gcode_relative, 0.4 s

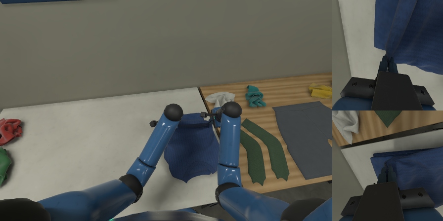R 558 -255 975, 37 5 -93, -92 -13 -38, 8. L 539 -19 985, 38 5 -92, -91 -14 -38, 8. Base. Head 0 52. Camera 106 0 1654, 62 0 -79, 0 -100 0

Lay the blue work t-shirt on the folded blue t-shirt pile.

T1 G91 G1 X25.1 Y4.6 Z-21.7 A-0.8 B5.4 C0.0 S4.7
T2 G91 G1 X26.6 Y4.3 Z-24.2 A-0.7 B5.9 C0.0 S4.4
